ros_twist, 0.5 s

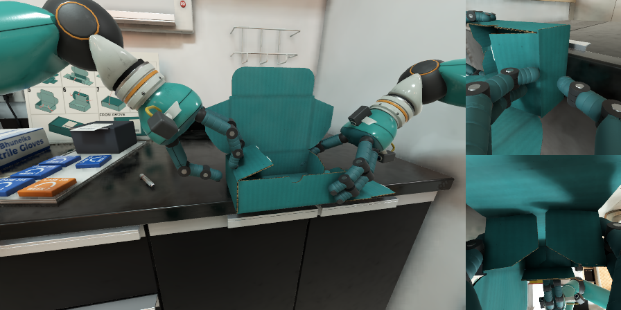R 509 -185 27, -7 72 -69, -100 -9 0, 107, tips 0 -63 145, 12 61 148, -12 61 147. L 484 -8 61, 14 -66 -74, -2 75 -66, 26, tips 0 24 145, 12 -12 142, -12 -26 147. Base. Head -3 20. Camera 200 -5 181, 94 -5 -34, -6 -100 0

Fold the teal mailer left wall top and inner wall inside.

right_twist: {linear: {x: 0.000, y: 0.000, z: 0.000}, angular: {x: 0.00, y: 0.00, z: 0.00}}
right_gripper: {position: 0.092}
right_thumb: {thumb_x: 0.000, thumb_y: 0.000, thumb_z: 0.000}
right_index: {index_x: 0.000, index_y: 0.000, index_z: 0.000}
right_middle: {middle_x: 0.000, middle_y: 0.000, middle_z: 0.000}
left_twist: {linear: {x: 0.002, y: -0.015, z: -0.008}, angular: {x: 0.50, y: 0.05, z: 0.05}}
left_gripper: {position: 0.053}
left_thumb: {thumb_x: 0.000, thumb_y: 0.005, thumb_z: 0.000}
left_index: {index_x: 0.000, index_y: -0.036, index_z: -0.002}
left_middle: {middle_x: 0.000, middle_y: -0.004, middle_z: -0.002}
cmd_vel: {linear: {x: 0.000, y: 0.000}, angular: {z: 0.000}}
head: {pan: 0.00, tilt: 0.00}
